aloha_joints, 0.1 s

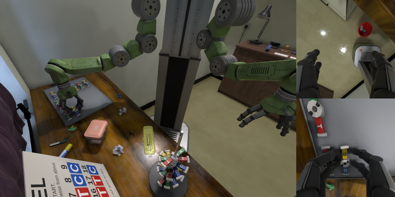R joints 49 -2 60 36 144 116 -57, 391 -534 22, 3 5 -100, -86 50 0, 29, tips 18 -23 146, 18 22 147, -18 23 147, -18 -23 146. L joints 35 -35 83 71 105 165 160, 358 389 156, 0 0 -100, 0 -100 0, 126, tips 18 74 147, 18 -74 147, -18 -74 147, -18 74 147. Torso joints 693. Base. Camera 840 27 579, -76 -19 -63, -27 96 3
[0.605, -0.615, 1.446, 1.232, 1.829, 2.880, 2.794, 1.00, 0.018, 0.074, 0.147, 0.018, -0.074, 0.147, -0.018, -0.074, 0.147, -0.018, 0.074, 0.147, 0.854, -0.036, 1.042, 0.622, 2.521, 2.020, -0.996, 0.23, 0.018, -0.023, 0.146, 0.018, 0.022, 0.147, -0.018, 0.023, 0.147, -0.018, -0.023, 0.146, 0.693, 0.000, 0.000, 0.000]

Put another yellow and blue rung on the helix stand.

[0.604, -0.616, 1.448, 1.232, 1.828, 2.880, 2.794, 1.00, 0.018, 0.074, 0.147, 0.018, -0.074, 0.147, -0.018, -0.074, 0.147, -0.018, 0.074, 0.147, 0.858, -0.036, 1.039, 0.622, 2.525, 2.015, -0.999, 0.16, 0.018, -0.019, 0.146, 0.018, 0.018, 0.147, -0.018, 0.018, 0.147, -0.018, -0.018, 0.146, 0.693, 0.000, 0.000, 0.000]
